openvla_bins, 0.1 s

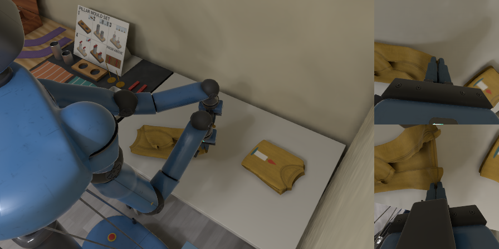R 74 86 1254, 11 44 89, 98 12 -18, 6. L 108 -25 1350, 11 49 87, 98 12 -19, 7. Base. Camera 1129, -6 -66 -75

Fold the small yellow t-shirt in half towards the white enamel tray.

128 123 123 128 128 128 18 128 123 123 128 128 128 19 128 128 128
